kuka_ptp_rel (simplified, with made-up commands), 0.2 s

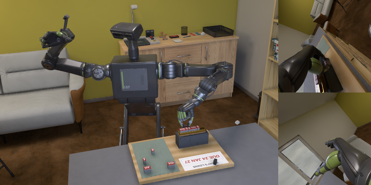R joints 16 102 45 125 67 -62 131, 380 -315 526, 83 55 -2, 54 -81 22, 96, tips 15 -12 123, 21 106 124, 4 106 125, -13 107 122, -28 104 102. L joints 104 78 -97 109 117 -55 -62, 455 282 88, 35 -1 -94, -16 99 -7, 5, tips 15 -33 124, 16 -61 125, 6 -45 63, -10 -42 57, -22 -41 51. Torso joints 291. Base. Camera 1630 185 820, -90 -9 -42, -7 100 -6

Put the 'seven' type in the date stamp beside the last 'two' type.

L: PTP_REL {A1 1.28, A2 1.89, A3 0.21, A4 3.85, A5 -6.81, A6 2.82, A7 12.55}
L: GRIP(0.0)
